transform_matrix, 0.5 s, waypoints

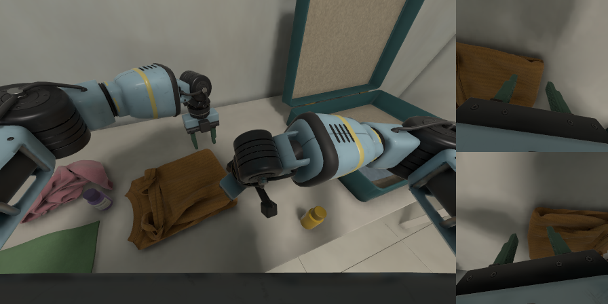R 411 -28 107, 27 10 -96, -65 75 -11, 59. L 597 86 97, -9 -3 -100, 43 -90 -2, 59. Base. Head 0 49. Camera 194 0 502, 66 0 -75, 0 -100 0
right matrix: -0.711 -0.651 0.266 0.411 -0.652 0.752 0.096 -0.028 -0.262 -0.105 -0.959 0.107; gripper: 0.059
left matrix: 0.899 0.427 -0.093 0.597 0.427 -0.904 -0.025 0.086 -0.095 -0.017 -0.995 0.097; gripper: 0.059
base: 0.000 0.000 0.000
head: -0.001 0.849

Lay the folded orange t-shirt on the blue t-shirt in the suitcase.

right matrix: -0.862 -0.406 0.303 0.410 -0.395 0.913 0.100 -0.014 -0.317 -0.033 -0.948 0.085
left matrix: 0.898 0.427 -0.101 0.597 0.427 -0.904 -0.025 0.084 -0.102 -0.021 -0.995 0.081
head: -0.001 0.852
